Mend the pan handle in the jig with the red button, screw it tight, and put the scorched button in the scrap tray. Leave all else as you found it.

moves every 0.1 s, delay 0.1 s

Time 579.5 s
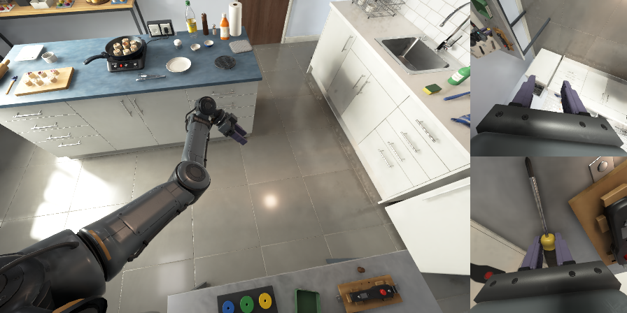C560 R631749191527596491530500595027e541651172 L510664369572566479499532595052e468615297

hold
hold
hold
hold
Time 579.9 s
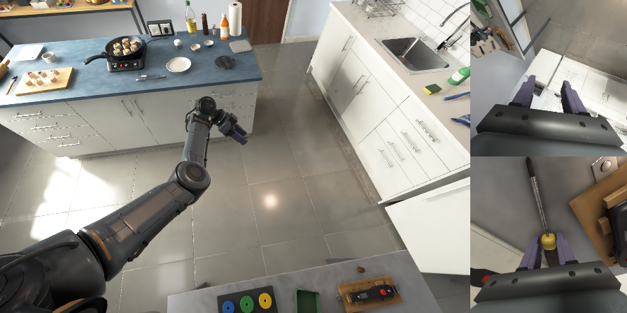C560 R631755186527596491531500595046e541657169 L511670366572566478500532595052e469621295

hold
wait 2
R500490500
R500478501500500500496
R501468505500498500500
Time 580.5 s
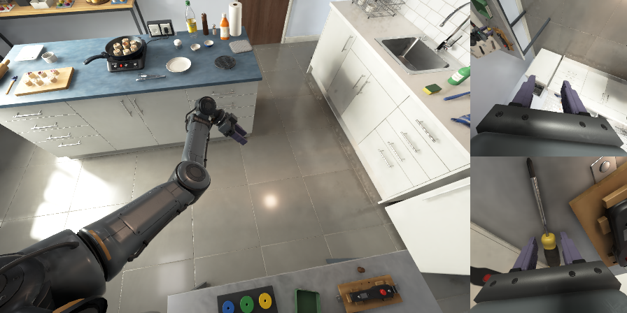C560 R631751186527596491531500595046e539657167 L511670366572566478500532595052e469621295

R504465513500496501500
R509477530500492503500
R513492545500488503500
R515500553500487504500
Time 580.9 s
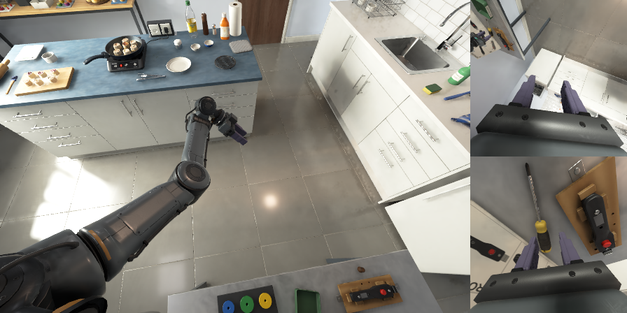C560 R634735200525597494521501598042e543651172 L510664369572566478499532595052e468615297

R514503553500486504500
R515503553501486504500
R514503553501486504500
R514503552500486504500
